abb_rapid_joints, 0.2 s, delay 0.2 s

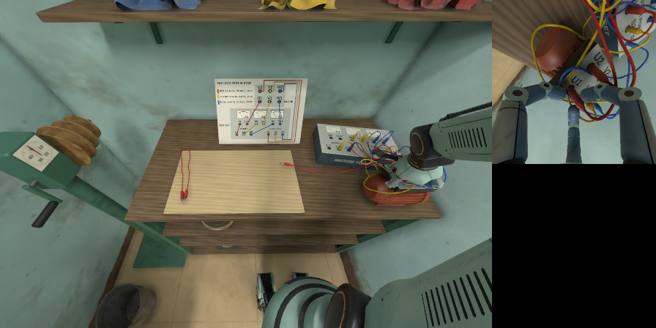R joints 34 0 126 -34 28 69, 321 -311 1069, 15 -49 -86, 24 -83 51, 24, tips 0 -22 133, 16 10 132, -17 9 132. Torso joints 279. Base. Camera 46 210 1521, 60 -1 -80, -1 -100 0
MoveAbsJ [33.6,0.5,125.7,-34.0,27.7,68.8], vmax, fine, tool0;
g_MoveTo 24.1;
Set_thumb [0.0,-21.6,133.0];
Set_index [16.3,9.9,132.2];
Set_middle [-16.9,9.3,132.3];
Set_torso [279.0];
Set_base [0.0,0.0,0.0];

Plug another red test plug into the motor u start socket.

MoveAbsJ [39.5,6.3,112.5,-6.6,44.7,46.5], vmax, fine, tool0;
g_MoveTo 22.8;
Set_thumb [0.0,-20.1,133.1];
Set_index [16.5,10.6,132.5];
Set_middle [-16.9,9.1,132.3];
Set_base [0.1,-0.1,0.0];
